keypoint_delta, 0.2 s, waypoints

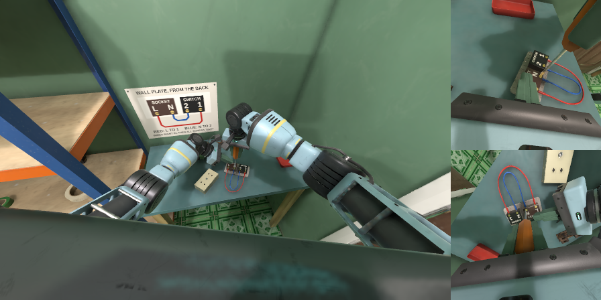R 48 501 443, 0 100 6, -94 -2 34, 23. L 24 600 481, 81 59 -3, -4 0 -100, 0. Base. Head 6 47. Camera 1444, 0 73 68, 100 0 0

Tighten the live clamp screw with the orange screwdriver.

R499501501479499508522500492 L500507498497503500497504500 B500500500
